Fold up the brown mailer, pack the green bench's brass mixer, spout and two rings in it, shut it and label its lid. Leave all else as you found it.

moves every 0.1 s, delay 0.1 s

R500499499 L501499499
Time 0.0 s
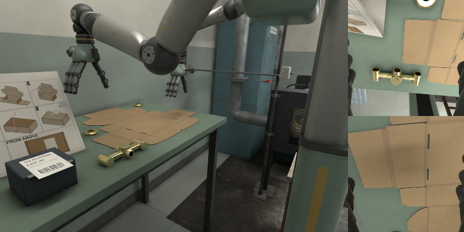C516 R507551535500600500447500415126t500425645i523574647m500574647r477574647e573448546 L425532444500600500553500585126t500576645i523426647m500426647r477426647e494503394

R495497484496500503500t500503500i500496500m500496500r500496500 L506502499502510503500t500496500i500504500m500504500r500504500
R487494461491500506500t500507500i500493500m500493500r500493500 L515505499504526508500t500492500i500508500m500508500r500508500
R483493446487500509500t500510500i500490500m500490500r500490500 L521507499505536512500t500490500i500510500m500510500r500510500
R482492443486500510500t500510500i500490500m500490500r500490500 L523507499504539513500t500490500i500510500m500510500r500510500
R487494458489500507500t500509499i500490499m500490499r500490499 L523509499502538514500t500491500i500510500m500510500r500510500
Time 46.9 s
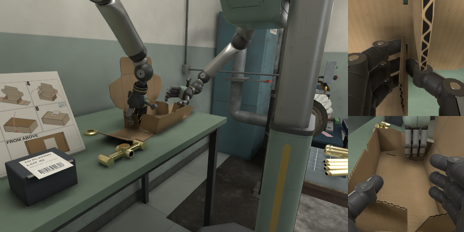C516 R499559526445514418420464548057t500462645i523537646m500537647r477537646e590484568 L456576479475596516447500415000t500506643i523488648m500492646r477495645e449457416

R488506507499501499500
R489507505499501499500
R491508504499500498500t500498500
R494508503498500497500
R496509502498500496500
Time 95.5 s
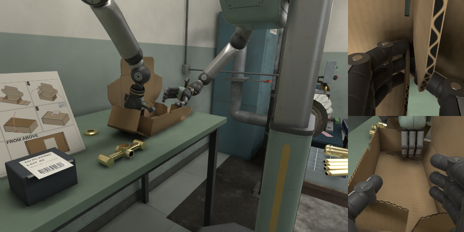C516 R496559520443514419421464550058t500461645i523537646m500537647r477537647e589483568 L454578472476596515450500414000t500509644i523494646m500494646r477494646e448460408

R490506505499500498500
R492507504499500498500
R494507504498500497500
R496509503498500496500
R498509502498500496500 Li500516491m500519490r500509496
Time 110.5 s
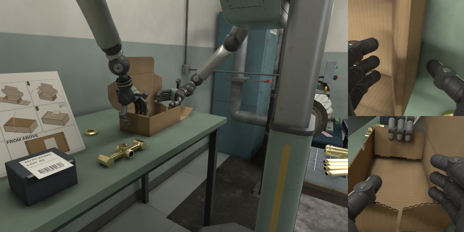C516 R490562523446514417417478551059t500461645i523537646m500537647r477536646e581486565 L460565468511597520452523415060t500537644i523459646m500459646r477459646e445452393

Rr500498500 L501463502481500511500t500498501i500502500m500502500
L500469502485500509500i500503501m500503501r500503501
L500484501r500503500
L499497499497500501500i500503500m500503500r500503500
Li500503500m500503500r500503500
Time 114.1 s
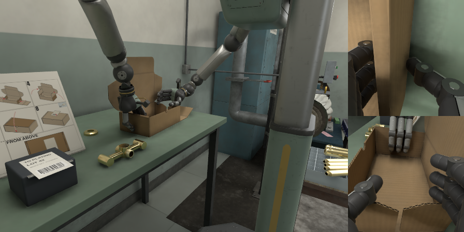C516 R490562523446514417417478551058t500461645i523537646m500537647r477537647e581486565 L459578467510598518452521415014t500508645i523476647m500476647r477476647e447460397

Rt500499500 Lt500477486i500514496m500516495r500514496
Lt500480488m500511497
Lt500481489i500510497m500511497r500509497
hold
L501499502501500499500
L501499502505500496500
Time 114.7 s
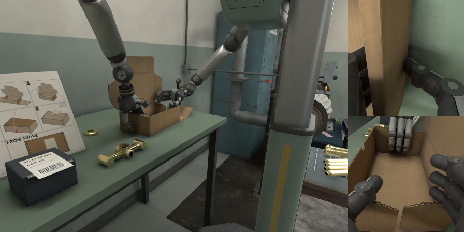C516 R490562523446514417417478551058t500461645i523537646m500537647r477537647e581486565 L459578467510598518452521415003t500504642i523482645m500482645r477482645e447460397

L500499501510500494500r500509497
L500499501512500493500
L500499501512500492500
L500499501512500493500
L500500502511500494500
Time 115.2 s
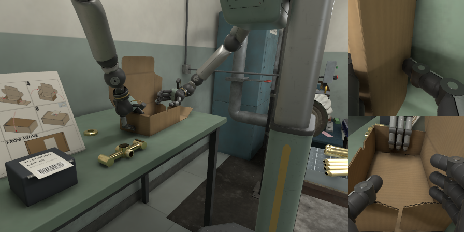C516 R490562523446514417417478551058t500461645i523537646m500537647r477537647e581486565 L459578467520591536455541421004t500504643i523482646m500482646r477482645e449462385

L500501502508500495500
L500502502
L500505502
L500507501m500509497
L500508501
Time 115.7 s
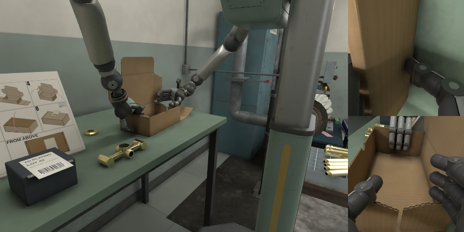C516 R490562523446514417417478551058t500461645i523537646m500537647r477537647e580486565 L459578467522589540456545422005t500506643i523482645m500483645r477483645e450463384

hold
Lt500479488m500511497
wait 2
L500509501
L500511501e502506501
L500513501
L500515501
L500516501
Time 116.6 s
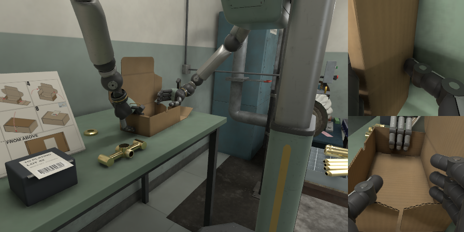C516 R490562523446514417417478551057t500462645i523537646m500537647r477537647e580486564 L459579467522589540456545423005t500505642i523482645m500482645r477482645e449462385

Rr500496499 L500518501
Rt500498500
hold
Rt500497500r500496500
hold
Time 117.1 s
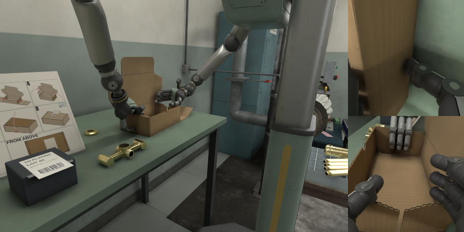C516 R490562523446514417417478551057t500462645i523537646m500537647r477538646e580487564 L459579467522589540456545423005t500505642i523482645m500482645r477482644e449463385

L500518501
L500520501
Rt500496500 L500521501
Rr500495501
R497502502500500500500 L497502502500500500500
hold
Rt500497500r500496500
Rr500498500 L502503497
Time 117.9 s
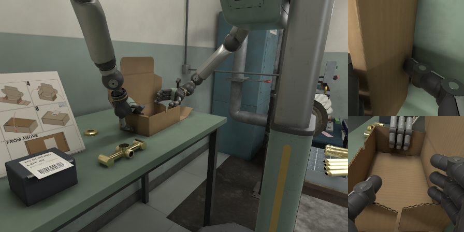C516 R489561524446514417417477551060t500459645i523537646m500537647r477534647e581486565 L457578468521590537455543422005t500505642i523482645m500482645r477482645e449462385

hold
Rr500500499 L502504498502500498500
Rt500500501r500501500
R503505498499500498500t500501500
R506510498498500496500
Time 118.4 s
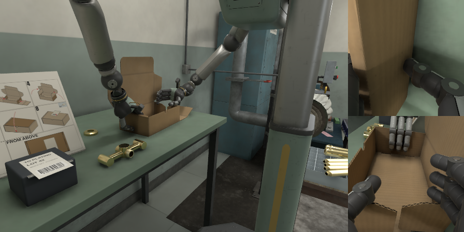C516 R489561524446514417417478551059t500460645i523537646m500537647r477536647e581486565 L458578468521590538455543422005t500505642i523482645m500482645r477482645e449462385

R508513498497500495500t500501500
R507514498r500499500
hold
Rr500496500
R506513500
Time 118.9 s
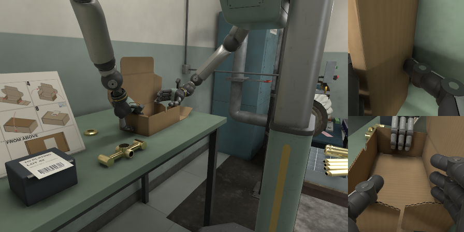C516 R489562523446514417416478551056t500463645i523537646m500537647r477540647e580486565 L458578468521590538455544422005t500505642i523482645m500482645r477482645e449462386

Rt500497500r500495500 L501504497502500498500t500482490i500508498m500509497r500507498
Rr500494500 L500504499504500497500t500486493i500505499m500507498r500505499
L499506500506500496500t500488494i500504499m500505498r500504499
Rt500496500r500493499 L499508500t500490496i500503500m500504500r500502500
L499511499t500491497i500502500m500504500r500502500
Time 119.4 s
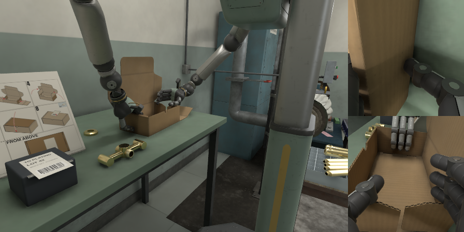C516 R490562523446514417416478551056t500463645i523537646m500537647r477540647e580486565 L458578468523588541456547423007t500506643i523481645m500481645r477481645e449463385

Rt500495500r500492499 L500513499t500492497m500504500r500502500
L500515499
Rt500495500 L500517499t500493498
Rt500494500r500492500 L500518499i500504499m500506499
Lt500494499r500504500
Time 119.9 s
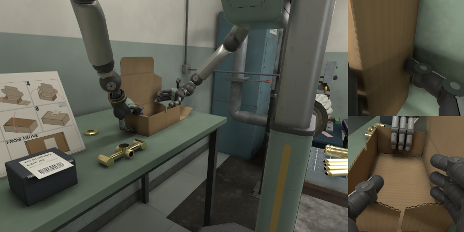C516 R490562523446514417416478551057t500463645i523537646m500537647r477538646e580486565 L457579468522588541456547424010t500505642i523478646m500478646r477478646e450463385

hold
hold
Rr500492500 Li500505500
Rt500494500
Re501508497 L501520498e503513502
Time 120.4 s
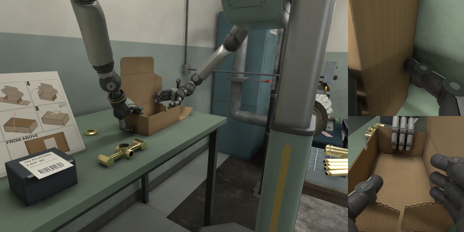C516 R490562523446514417416478551058t500462645i523537646m500537647r477538646e580486565 L457579469522588542456547424010t500505642i523477646m500477646r477477646e450464385

Rr500491500e503509499 L501524498t500495499e503516502
L501527498e504519502
R497502502500500500500r500491501e500500500 L498502501500500500500e500500500
Re499499499 L498502501e500499500
Lt500494498i500504499m500506499r500504499
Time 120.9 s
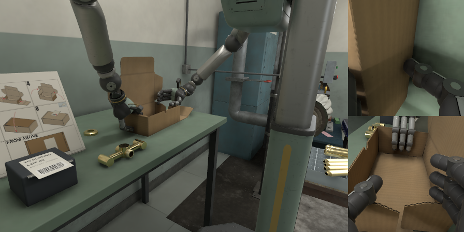C516 R489561524446515417417477550061t500459645i523537646m500537647r477533647e581486566 L456578469521589540455545423009t500506643i523479646m500479646r477478646e449463386

R503503497t500499500r500497500 Lt500494498i500503499r500503499
Rt500501500r500499499
Rt500502500 L501505497
Rt500501500i500499500m500499500r500501499
Rt500504500i500497500m500497500 Li500502500
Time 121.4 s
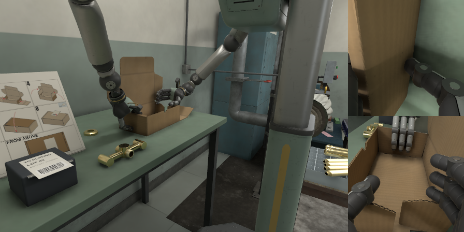C516 R488561524446514417417477550061t500458645i523537646m500537647r477533647e581486566 L456578470522589541455546424009t500506643i523480646m500479646r477479646e449463385

R502504498t500506500 L501503498t500497499i500501500m500502500r500501500
R502505498i500497500 L500501500500500500500t500501500i500500499m500499500r500499500
R502507499i500499500r500499500 L500500501i500499500
R502508499t500501500m500500499r500499500 L501499502m500499500r500499500
Ri500501500m500501500r500499500 L501499502t500501500i500499500m500499500r500499500
